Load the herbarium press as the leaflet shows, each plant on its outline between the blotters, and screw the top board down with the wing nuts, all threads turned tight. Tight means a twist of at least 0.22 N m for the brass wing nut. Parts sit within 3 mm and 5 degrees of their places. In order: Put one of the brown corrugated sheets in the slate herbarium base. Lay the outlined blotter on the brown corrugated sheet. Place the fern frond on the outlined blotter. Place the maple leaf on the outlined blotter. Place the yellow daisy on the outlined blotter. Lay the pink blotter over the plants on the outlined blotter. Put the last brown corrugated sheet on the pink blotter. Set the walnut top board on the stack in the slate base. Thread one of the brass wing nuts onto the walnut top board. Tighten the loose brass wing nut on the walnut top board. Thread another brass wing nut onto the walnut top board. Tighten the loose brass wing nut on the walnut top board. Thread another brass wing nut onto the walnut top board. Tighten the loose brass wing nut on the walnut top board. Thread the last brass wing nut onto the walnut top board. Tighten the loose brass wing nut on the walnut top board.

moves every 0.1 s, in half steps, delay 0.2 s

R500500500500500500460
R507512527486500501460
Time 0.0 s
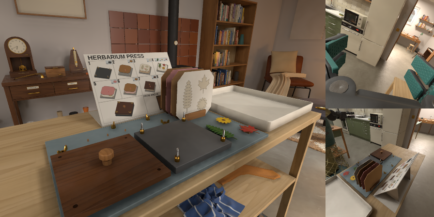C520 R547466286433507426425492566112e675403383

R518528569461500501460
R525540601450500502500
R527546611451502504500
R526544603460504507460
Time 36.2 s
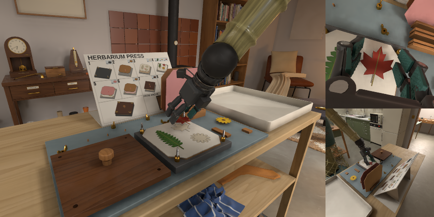C520 R515559396466580549582500557067e611420365

R502500499
hold
hold
R499500498500500500511
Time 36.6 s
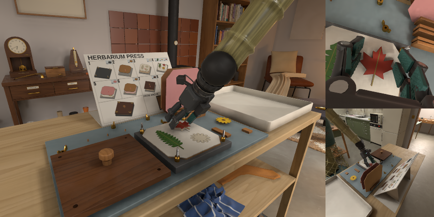C520 R516562396466580549582500557067e610422366

hold
hold
hold
R500492500
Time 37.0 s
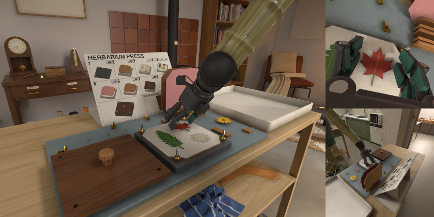C520 R515563396466580549582500557076e610422366

R502478499
R502460499
R500442500
R518448511
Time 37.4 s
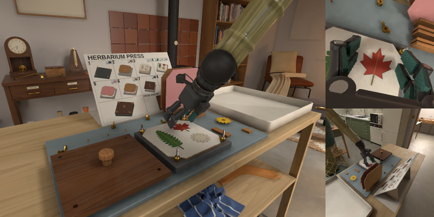C520 R515561396466580549582500557078e610421365

R555476531e546470516
R580496548e557478530
R585500552501500502500e564484537
R584500550
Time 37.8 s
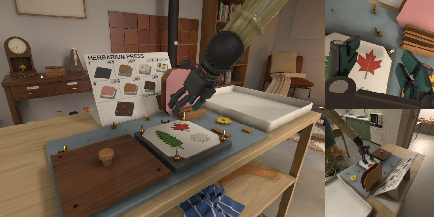C520 R521551399466580549582500557078e618413366

R583500548
R583502548
R583510548502500499500
R582516547e567508540
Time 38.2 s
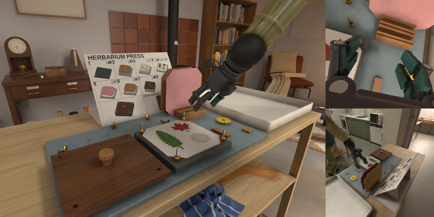C520 R540551410465580550582500557078e633411375

R582526547e566516543
R560524535e550518535
R530514517e525510517
Re504502502
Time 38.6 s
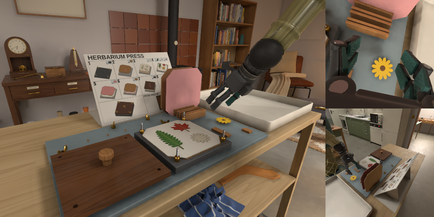C520 R558555421465579550582499558078e649413384

hold
hold
hold
hold
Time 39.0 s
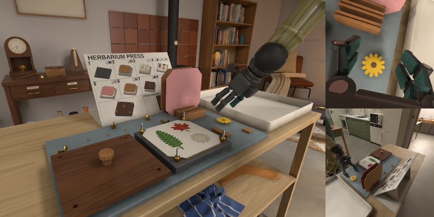C520 R561557423465579550582499558078e652414387

R500500500
R500498500
hold
hold
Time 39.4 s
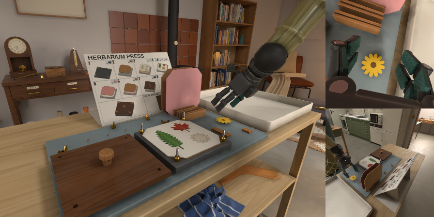C520 R562557423466579550582499557078e652414387

hold
R499524498500500500497
R499546498
R498546501
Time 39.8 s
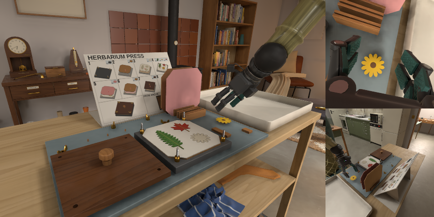C520 R562557423465579550582499557078e652414387

R500534500
R500526497e495524514
R500524497e494520512
R499516498e498512507
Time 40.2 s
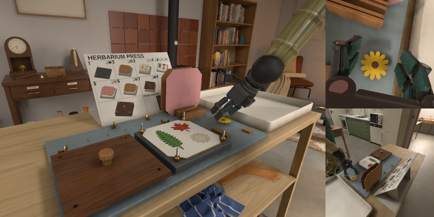C520 R561566423466580550582499557075e651422391

Re502504503
hold
hold
hold
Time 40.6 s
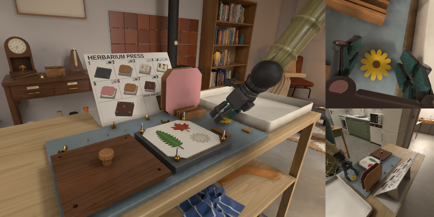C520 R561569423466579550582499557075e650425393

hold
R500500500500500500483
hold
hold
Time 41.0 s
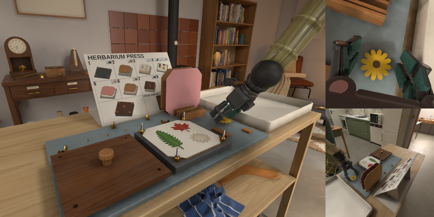C520 R561569423466579550582499557075e650425393

hold
R500482500
R500450500500500500496
R499430496e508440464
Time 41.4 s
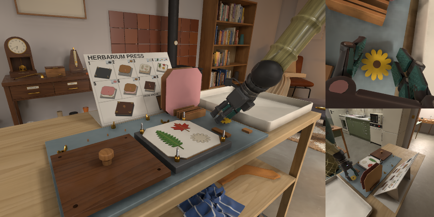C520 R561569423466580550582499557061e650425393

R496430491e502440459
R482448476e489454461
R464470452e466470463
R449488431e448484466
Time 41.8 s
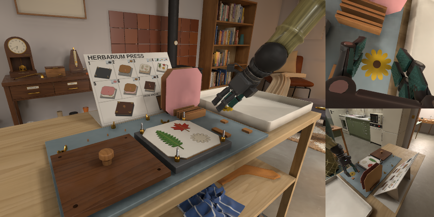C520 R561555422465579550582500558061e652414387

R442496421e438494466
R440502415e435498466
R440504415e437502465
R441504417e437502462
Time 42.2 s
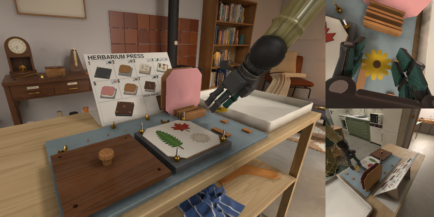C520 R549552407466579550582499557061e642410379

R441502417e438502459
R440500415e438502456
R438502416e437506455
R454502437e452506466
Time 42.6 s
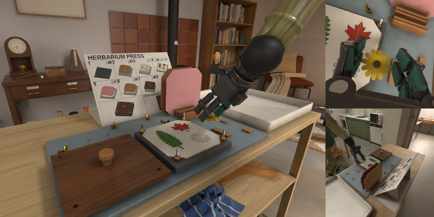C520 R536553388466579550582499557061e628410370

R479500471
hold
hold
hold
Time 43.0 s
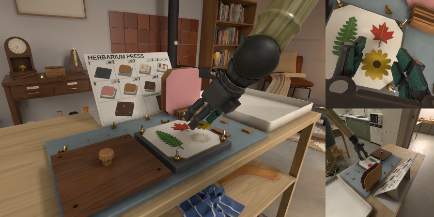C520 R528554377466579550582499557061e618410363

R500526500
R502550499
R500546500
R500524500
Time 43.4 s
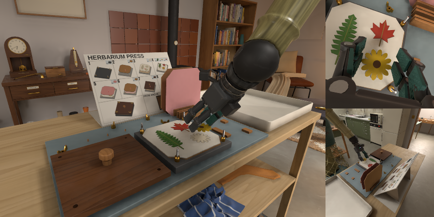C520 R529557377466580550582499557061e617412364

R502506499
R502500499
hold
hold
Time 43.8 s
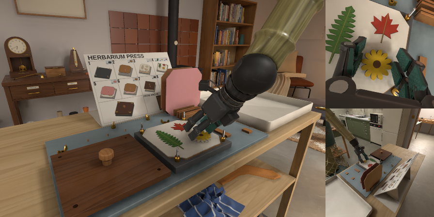C520 R529562377466579550582499557061e614417366

R500498500500500500511
R499498498
hold
hold
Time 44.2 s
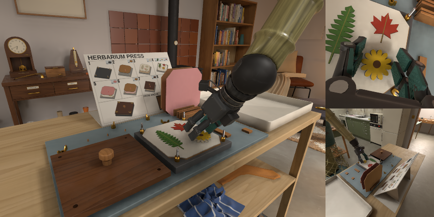C520 R529562377466580550582499557066e614417366

R500498500
R502484499
R500468500
R500450500e519462481
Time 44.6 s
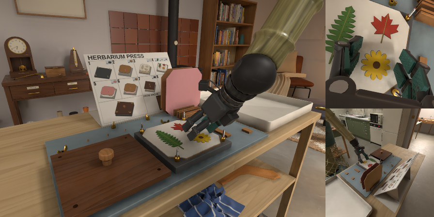C520 R529562377466580550582499557072e614417366

R503444500498500501500e529456481
R515460514488498504500
R529482529478494507500
R534494540473494510500
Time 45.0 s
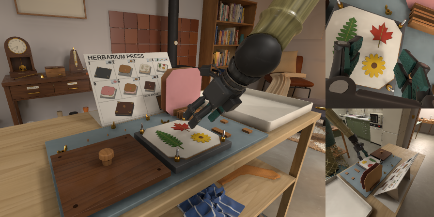C520 R529552377465580549582501558072e619410363

R534496540471494511500
R533494535472494513500
R535492534473494515500
R534492537473496517500
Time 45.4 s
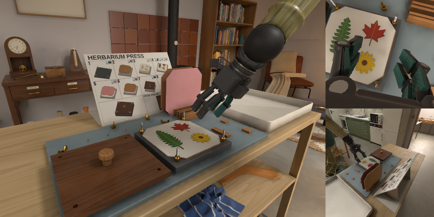C520 R536550386457585530578519559072e637410376

R534494537475496521500
R534494537477496522500
R533494535477496522500
R532492536478496524500
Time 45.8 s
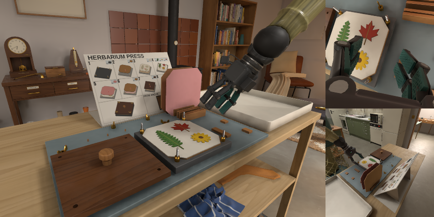C520 R544548394444582512572541556072e658415389

R532492536480496527500
R533492535483496527500
R534492537485498526500
R532492536487498527500
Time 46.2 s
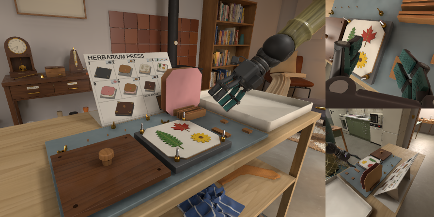C520 R551546402429571498561562550072e679424399

R532492536489498528500
R533492538490498527500
R534492537493498528500
R533492535496498528500
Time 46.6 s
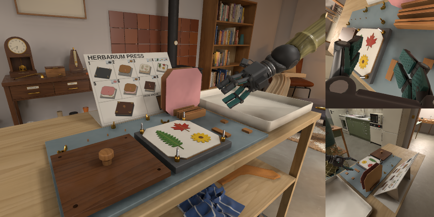C520 R558544410416554491545578544072e699437406

R532490536499500528500
R533490538500500527500
R534492537500500527500e564568503
R530492535502500526500e553562501
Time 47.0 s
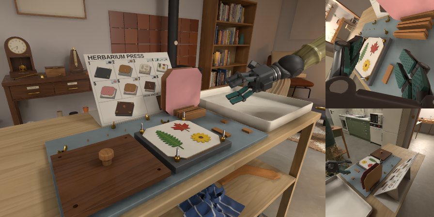C520 R566542419407535489528586542072e715452409

R527492537505500524500e542552499
R524494537508498521500e527540500
R520496537513498521500e516534501
R514496537514498519500
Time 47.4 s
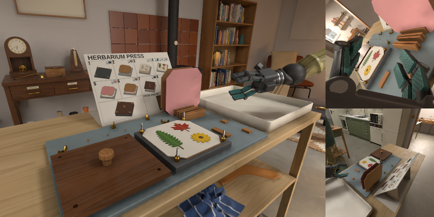C520 R573541427402518489511589544072e727464409

R512498536516496518500
R506500538517496517500
R501502539518496514500
R497502537522494513500
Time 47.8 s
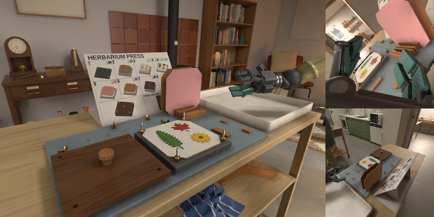C520 R576540436401505488497584555072e728470409

R492502536524492512500
R488506538524490512500
R484506539525490511500
R478506538527490510500
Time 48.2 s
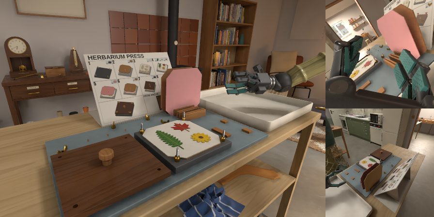C520 R575541444402498482486573567072e722473411

R476508538528488511500
R473510537530486510500
R470510537531486512500
R470510537532484514500
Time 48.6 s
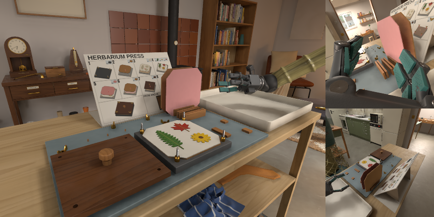C520 R571543453404494472473555579072e709475414

R471512539534484512500
R468510538534482512500
R470510534534482512500
R481506519522490509500
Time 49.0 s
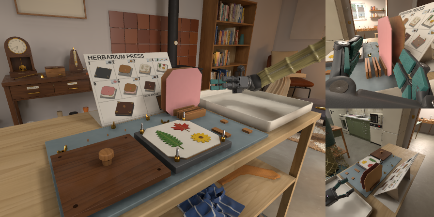C520 R565546462409494458459531586072e691481416

R494500505
R502496499
R502496499500500500500
hold
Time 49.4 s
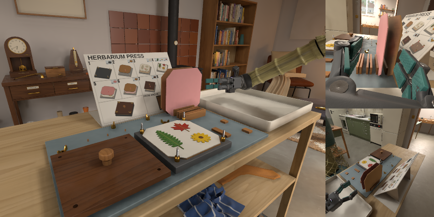C520 R561547466413495451451517586072e679487416

hold
hold
hold
hold
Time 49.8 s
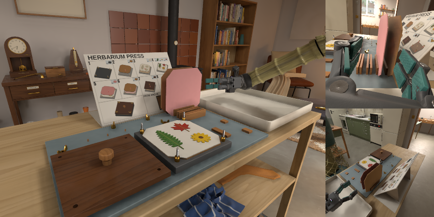C520 R561547466413495451451517585072e679487416

R499498496
hold
hold
R499498498
hold
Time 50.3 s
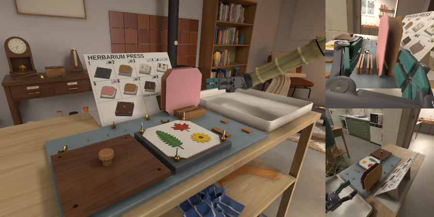C520 R561547466413495451451517585072e679487416

R493500508511494505500
R481506524530484510500
R476510525532482509500
R485506511516490505500
hold
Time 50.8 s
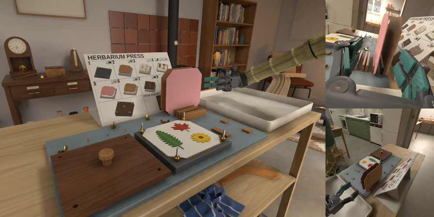C520 R559547469417498444444503583072e672491416

hold
hold
hold
hold
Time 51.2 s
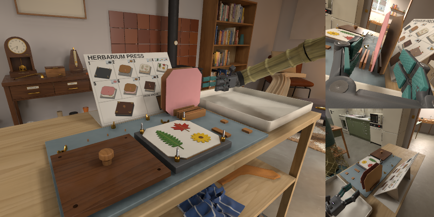C520 R559548470418499442442499582072e666494414

R498498497
R496500498
hold
hold
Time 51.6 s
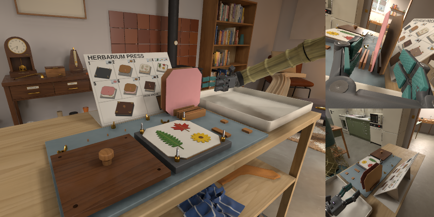C520 R558548470418499442442499582072e666494414

hold
R499498498500500500460
R499498498500500500460
R499498498500500500460
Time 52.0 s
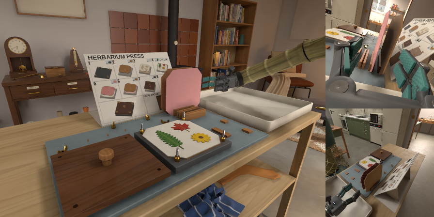C520 R558548470418499442442499582072e666495414

R502498499500500500461
hold
R499500498
R488500491
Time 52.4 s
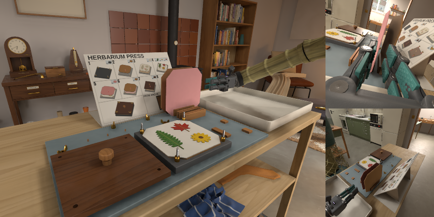C520 R558548470418499442442499582020e666495414

R472498479
R459496471
R459496471
R463498473
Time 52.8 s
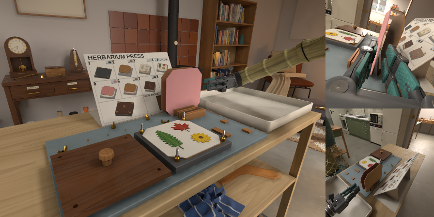C520 R554548467418499442442499582020e665494414

R467498475
R477498482
hold
R499498498
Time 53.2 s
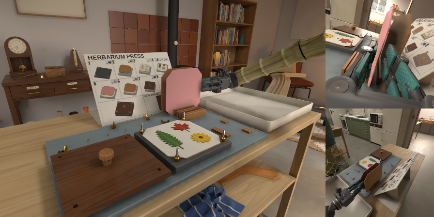C520 R546548462418499442442499582020e662492414

hold
hold
hold
hold
R502498499
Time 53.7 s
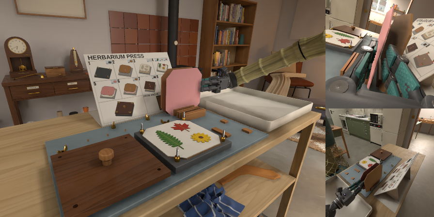C520 R545548462418499442442499582020e661492414

hold
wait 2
R500498497500500500480
hold
hold
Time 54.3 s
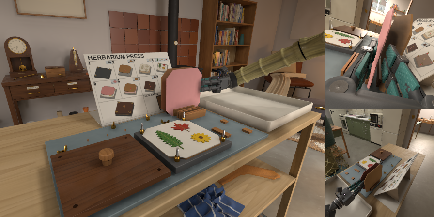C520 R546548462418499442442499582019e662492414

hold
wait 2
R499482498
R499450498
R502418499
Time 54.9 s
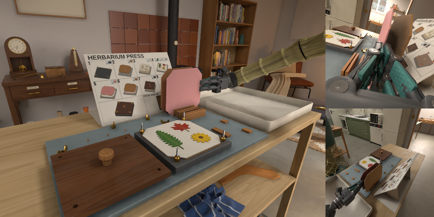C520 R546548462418499442442499582001e662492414

R500398497
R502406479492500493500
R507434445479500481500
R509462424470500473500
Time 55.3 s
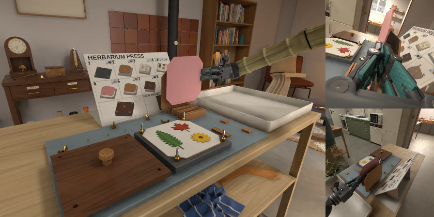C520 R546532462418499442442499582001e667481414

R508486420464500467500
R502502419460502465500
R498510420460502465500
R493516423462502466500
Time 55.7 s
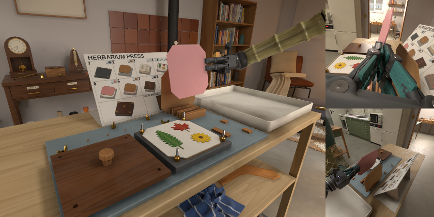C520 R547522447418502443446527579001e678465414

R488522429461502464500
R481526437461504464500
R476532441463506463500
R476536441464508462500
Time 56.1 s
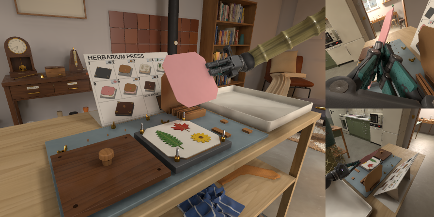C520 R546526431418507444460563566001e681457412

R473536440466508463500
R472538441464508464500
R469540441463508463500
R470540443464508464500
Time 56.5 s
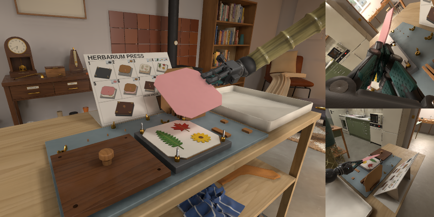C520 R541534418418515445485587547001e675451410

R472538441464508464500
R480530455471506471500
R489514478
hold
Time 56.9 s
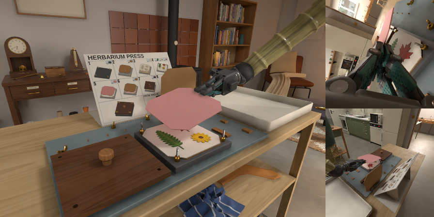C520 R534543405419522445513597520001e663448407

R502498499
hold
R502508489
R505524474
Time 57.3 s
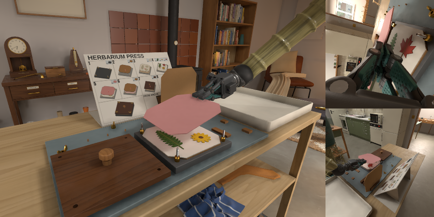C520 R533545403420523444519597514001e661447407

R507534472
R503536483
R498534491
R498532494
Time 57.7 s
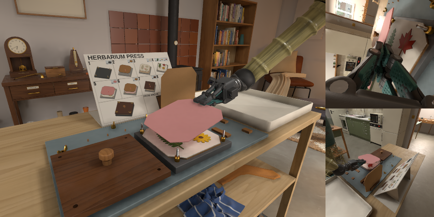C520 R534549398420523445518597514001e661450407

R498522497
R495514496
R495506496
hold
